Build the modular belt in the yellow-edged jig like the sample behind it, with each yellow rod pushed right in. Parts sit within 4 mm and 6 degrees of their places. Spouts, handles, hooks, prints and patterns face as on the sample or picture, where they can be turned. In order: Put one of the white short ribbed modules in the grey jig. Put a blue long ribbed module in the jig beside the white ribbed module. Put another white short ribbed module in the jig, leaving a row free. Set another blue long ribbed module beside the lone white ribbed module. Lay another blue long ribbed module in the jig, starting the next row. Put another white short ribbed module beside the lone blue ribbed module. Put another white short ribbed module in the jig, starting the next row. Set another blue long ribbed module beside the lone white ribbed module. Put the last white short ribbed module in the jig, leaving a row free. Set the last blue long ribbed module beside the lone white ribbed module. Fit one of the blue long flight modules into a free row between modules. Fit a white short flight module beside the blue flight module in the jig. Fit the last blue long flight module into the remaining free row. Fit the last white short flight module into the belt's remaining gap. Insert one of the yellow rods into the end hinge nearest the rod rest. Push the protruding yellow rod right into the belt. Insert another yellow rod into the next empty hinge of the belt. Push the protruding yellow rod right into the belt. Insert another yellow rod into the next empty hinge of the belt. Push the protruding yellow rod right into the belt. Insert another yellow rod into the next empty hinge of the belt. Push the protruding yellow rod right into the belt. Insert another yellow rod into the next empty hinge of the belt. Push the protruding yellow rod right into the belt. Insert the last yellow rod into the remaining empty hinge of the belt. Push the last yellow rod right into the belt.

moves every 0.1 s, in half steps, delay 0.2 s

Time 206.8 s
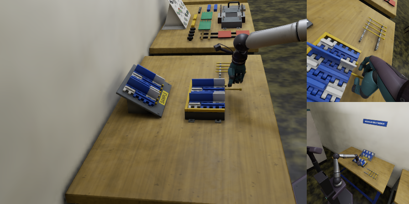C527 R577677620472592471521535591013t517529606i517571607m506543572r490541563l478540557e657592559

R572494459500502516500
R537498481i500498500r500499501l500500501
Ri500499500r500499501
hold
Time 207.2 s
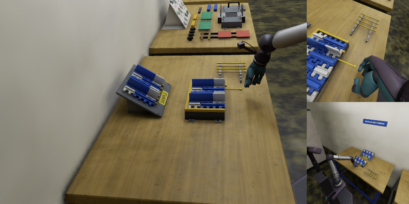C527 R591676612461588472517537591011t517529606i517565608m506544574r490541565l479539559e676585556

hold
R499516504
R497532508
R489534511
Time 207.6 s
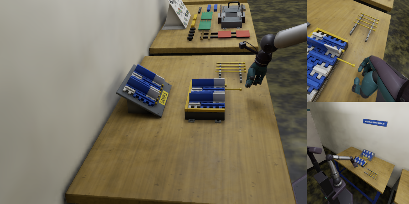C527 R591676612461588471518537591010t517529606i517565608m506544574r490540566l479539560e676585556

R477522509
R458508511
R442502511
R434498512
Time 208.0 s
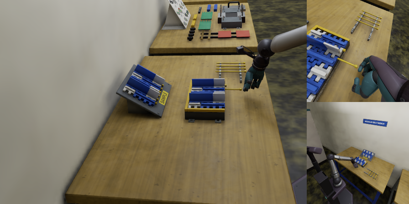C527 R587681613462588471518537591010t517529606i517565608m506544574r490540566l479539560e669588556

R430498511
R438498510
R448498509
R465498508
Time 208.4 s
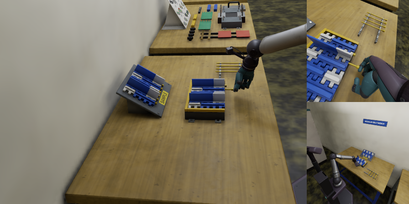C527 R575681615462588472518537591010t517529606i517565608m506544574r490540566l479539560e660592557

R477498505
R489500505
hold
hold
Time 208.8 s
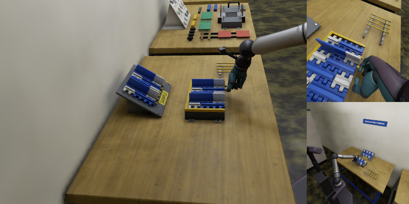C527 R570681616462588472518537591010t517529606i518565608m506544574r490540566l479539560e656594557

hold
R512492500t500501499i500498499
R526488501t501507497i501494497m500500498r500501498l500500498
R535488527504500499500t501512495i502489495m500500497r500500497
R536492561511500493500t502514494i503487494m500500497r500500497l501500497
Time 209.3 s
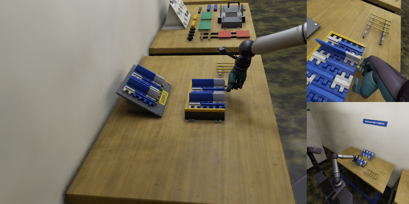C527 R571681616461588472518537591009t517530606i518564607m506544574r490540566l479539560e657593557

R532496593515500492500t501510497i501491497m500500497r500500497l501501497
R532498609517500490500t499492504i498507505m500500502r500500502l500500502
R534498615518500488500m500500504r500500502l500500502
R533498617520498488500m500499504
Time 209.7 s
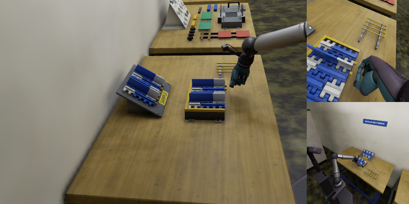C527 R576680627464591477519531593000t518541603i520553603m507544570r490540562l479540556e655593560

R533498617520498488500m500500502r500500502l500500501
R533498617519498490500i500501500l500500501
R534498615519500490500
R532500615519500490500
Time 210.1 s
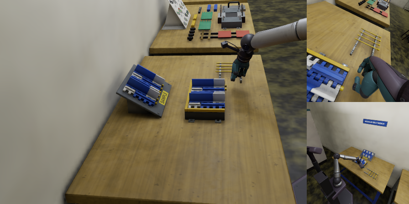C527 R582680648471595487520519596006t517532606i518561608m507543574r490540565l479539559e649595566

R532502615520500488500e453528536
R534504615520500488500
R532506611517500490500
R529508601517500492500
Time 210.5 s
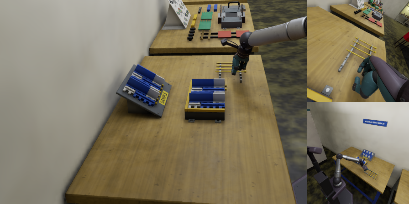C527 R588680668478597498520506598006t517532606i518562608m507544574r490540566l479539559e641598573

R522512577513500494500
R515512552509500495500
R509508525
hold
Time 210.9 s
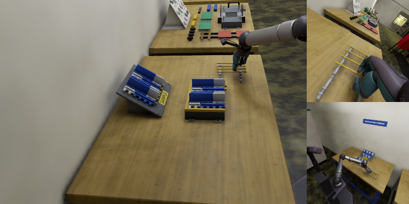C527 R592682685483598507520496598006t517532606i518562608m507544574r490540566l479539559e636602580

R502500502502500500500
hold
R502500500
hold
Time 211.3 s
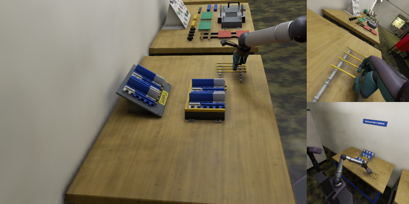C527 R593683688484598509520495598006t517532606i518562608m507544574r490540566l479539559e635603581

R504508501
R506516503
R504524502
R504524502
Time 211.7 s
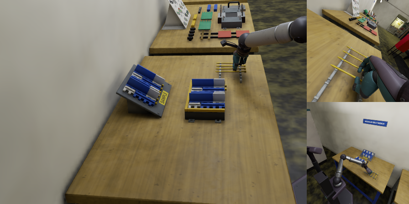C527 R593684688484598509520494598006t517532606i518562608m507544574r490540566l479539559e635603581

R502518500
R502512500
R502506500
hold
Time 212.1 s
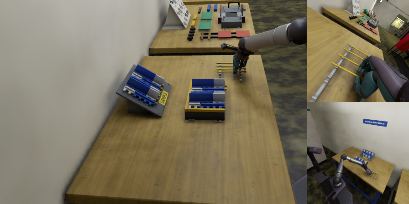C527 R593688688484598509520494598006t517532606i518562608m507544574r490540566l479539559e633605582

R502500500
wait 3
Rt500505500i500495500
hold
Ri500495500
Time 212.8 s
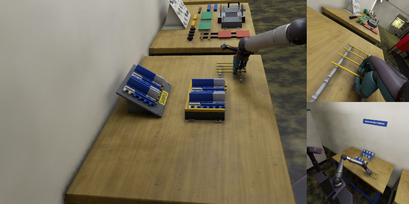C527 R593688688484598509520494598005t517533606i518561608m507544574r490540566l479539559e633605582

Rt500497500i500495500
Ri501495500
Ri501495500
Rt500501500i500499499r500500499
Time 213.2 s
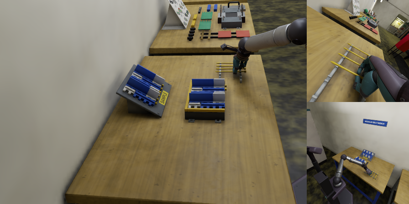C527 R593688688484598509520494598001t517533606i519554608m507544574r490540566l479539559e633605581

Rt501504499i500499498m500500497r500500497l500500498
Rt500505500i500499500m499500500r499500500l501500500
Rt500505500r500500501
Rt500501500i500499500r500500501l500500501
